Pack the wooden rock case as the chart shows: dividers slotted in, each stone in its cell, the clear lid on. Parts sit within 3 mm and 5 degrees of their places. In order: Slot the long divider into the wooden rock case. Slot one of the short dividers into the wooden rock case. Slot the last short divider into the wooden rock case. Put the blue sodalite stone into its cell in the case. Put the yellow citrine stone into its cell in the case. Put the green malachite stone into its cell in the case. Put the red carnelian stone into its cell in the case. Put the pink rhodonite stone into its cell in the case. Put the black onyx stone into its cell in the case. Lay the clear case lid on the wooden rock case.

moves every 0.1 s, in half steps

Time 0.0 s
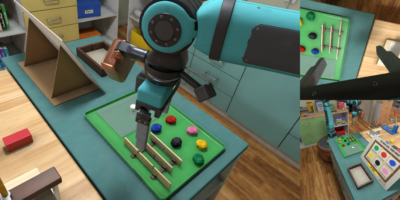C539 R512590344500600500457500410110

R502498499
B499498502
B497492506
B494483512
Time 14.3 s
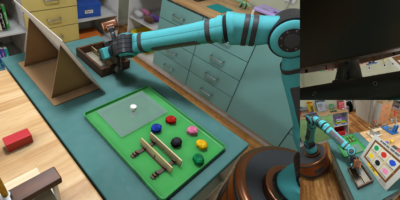C539 R462643504448560561424500435004

hold
hold
R502498501500500500511
hold
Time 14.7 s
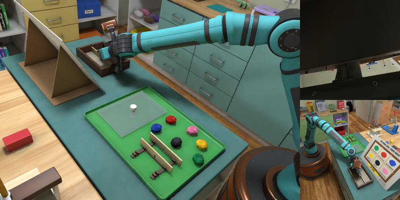C539 R462643504448560560424500435004

hold
hold
hold
hold
R501480498
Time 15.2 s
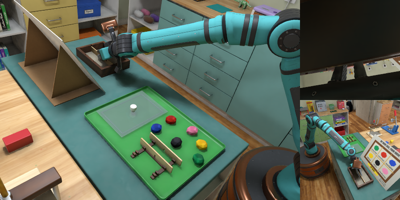C539 R462644504448560560424500435015

R503460497
R504432493
R511414482
R527418450501500502500
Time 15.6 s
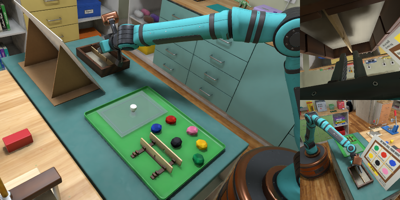C539 R463633502448560560424500435015

R546434413
R561458384
R566478373502500501510
R566492371502500501500
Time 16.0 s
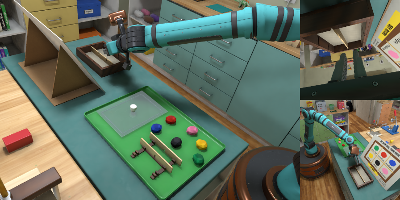C539 R472626483447559561424500435023

R567498370502500501500
R567498370501500502500
R569498370
R568498372
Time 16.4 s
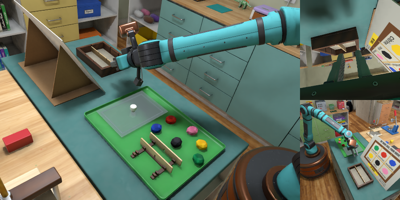C539 R483626460446557562424499435025

R568498372
R567500370
R567500370499500498500
R567500370
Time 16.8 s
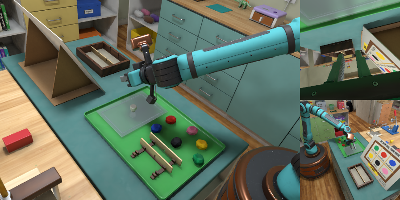C539 R495626437446557562424500435025

R567498370497500497500
R567498370497500497500
R567498370495500496500
R569500370
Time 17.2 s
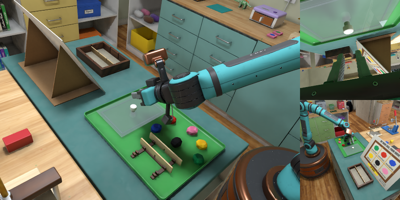C539 R504626417447559561424500435025

R567500370495500494500
R567504370495500494500
R566510373
R560528386497500497500
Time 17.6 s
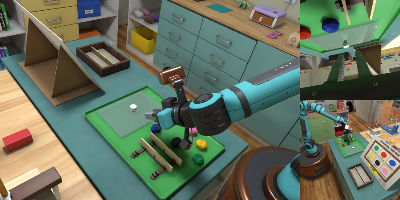C539 R516626394448561560424500435025

R550542406497500497500
R530548440
R515544471497500497500
R505528491
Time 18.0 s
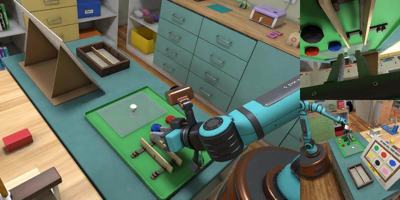C539 R522635381449562559424500435025

R502514499
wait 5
R501498502
hold
hold
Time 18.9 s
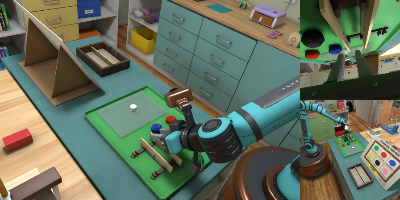C539 R522636381449563559424500435025

R501498502
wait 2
R502508501
R502518501
R502528501
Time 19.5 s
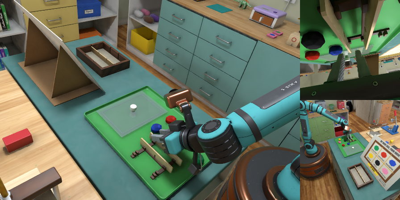C539 R522638381449563559424500435025

R502530501
R502526501
R502518501
hold
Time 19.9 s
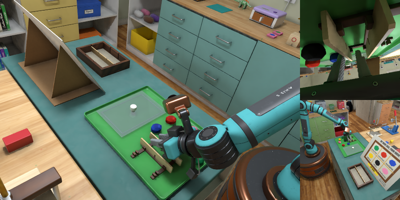C539 R522643381449563559424500435025

R502502501500500500476
hold
hold
hold
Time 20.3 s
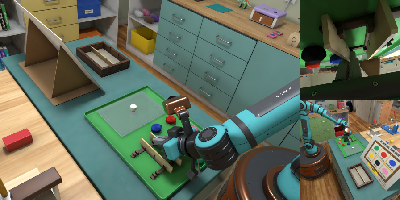C539 R522643381449563559424500435004

R500494500
R502478501
R499456504500498500500
R493426517498490499500
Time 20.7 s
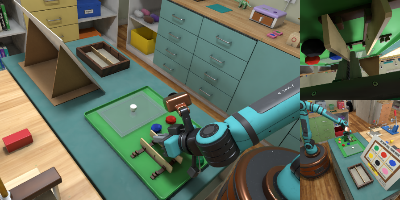C539 R522640381449563559424500435004

R481406536499482496500
R462410568498472493500
R443430596500466494500
R429460617500460494500
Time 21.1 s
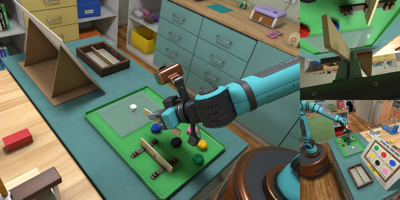C539 R516626391444566550435502424004

R424480624500458494500
R426492624502456492500
R431496617502456492500
R438496607504460495500
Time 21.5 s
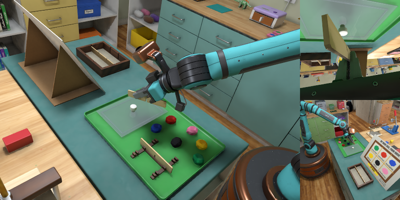C539 R502624415436570533460506409004

R444498594503464497500
R451496584504466499500
R455498576504468499500
R458496573504470499500
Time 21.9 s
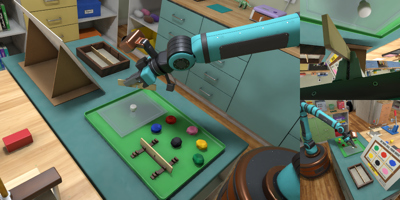C539 R494624428432570522477508403004

R458496571504470499500
R456498573504468499500
R455496575504466501500
R451498582506464502500
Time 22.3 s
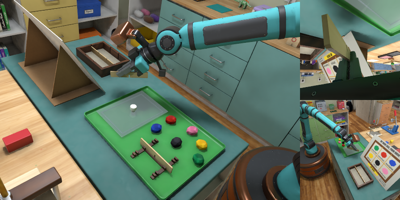C539 R485624443429570508499511401004

R445496588505462504500
R437496602507456504500
R430496613505452506500
R428496621504450507500
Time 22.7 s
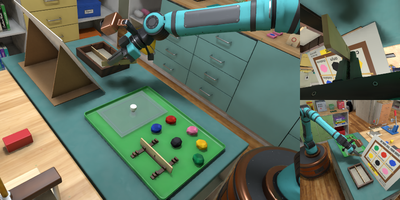C539 R474624462428569492525514404004

R425496622503452511500
R425496622503454511500
R425498622502456513500
R427506622501460511500
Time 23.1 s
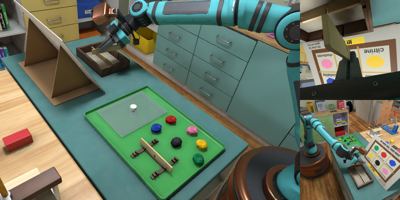C539 R461624484429565473549518415004

R431516617501464511500
R444532594500470508500
R460542565500478506500
R478542533499486504500
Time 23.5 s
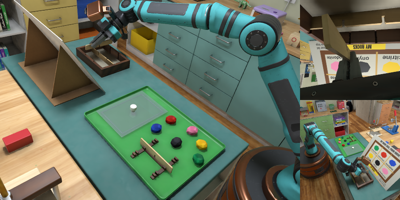C539 R452630500432562460562520425004

R492532512
R499518502
hold
hold
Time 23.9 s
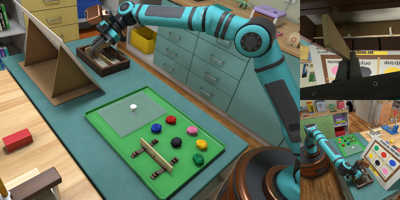C539 R451634501432561459564521426004

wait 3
R501496496
R502494494
hold
hold
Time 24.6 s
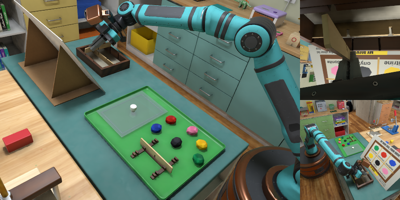C539 R451634501433562459564521426004

hold
hold
R502498499
R505502497499500502500
R506504495
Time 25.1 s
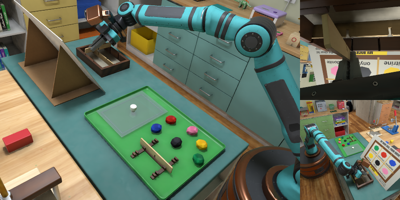C539 R451634500432561459564521426004

R506504493
R506500493
R506500493
R504498493497500497500
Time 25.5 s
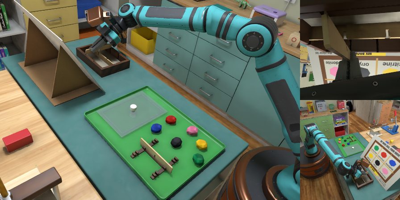C539 R452635500432561459564521426004

R502500494490500491500
R499500496484500485500
R498500499478500481500
R499502502480500482500
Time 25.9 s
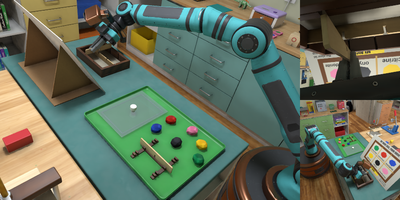C539 R451635500438562453565508425004

R502504507484500485500
R505506506
R503510505497502495500
R502512501
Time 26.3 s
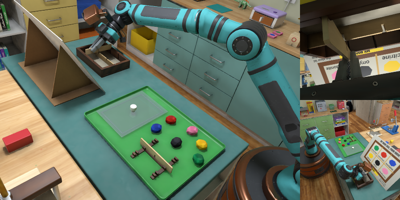C539 R452635500440561448566500424004

R500514500
R499518498
R500494500501500498500
hold
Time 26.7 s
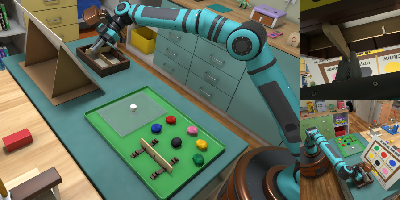C539 R452636500441562448565500424004

hold
R503492497
hold
hold
R502496499502502501500
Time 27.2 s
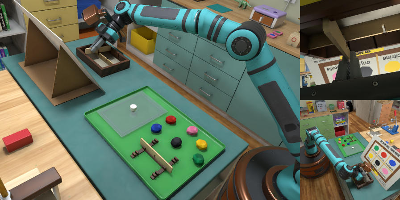C539 R451636500441562449565500424004

R501496498
hold
hold
R502498499
